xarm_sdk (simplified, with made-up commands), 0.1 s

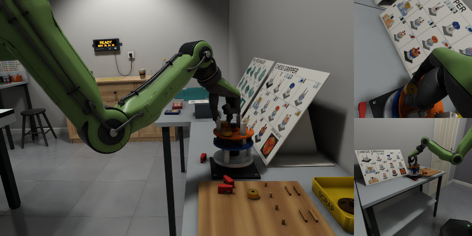R 573 -183 133, 0 -4 -100, 100 -4 0, 10, tips 15 30 125, 16 65 125, 7 45 75, -10 40 67. Base. Camera 52 -676 352, 56 78 -27, 80 -59 -5
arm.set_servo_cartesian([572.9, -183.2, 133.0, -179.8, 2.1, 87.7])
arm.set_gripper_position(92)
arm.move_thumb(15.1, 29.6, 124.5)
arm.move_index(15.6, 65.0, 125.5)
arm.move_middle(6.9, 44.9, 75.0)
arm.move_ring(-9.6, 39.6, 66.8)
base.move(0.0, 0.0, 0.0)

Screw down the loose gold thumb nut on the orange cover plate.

arm.set_servo_cartesian([572.7, -183.1, 133.4, -179.8, 2.0, 87.7])
arm.set_gripper_position(140)
arm.move_thumb(16.1, 25.6, 124.5)
arm.move_index(14.8, 68.5, 125.4)
arm.move_middle(6.8, 44.8, 75.0)
arm.move_ring(-9.6, 39.6, 66.9)
base.move(-0.1, 0.0, 0.0)
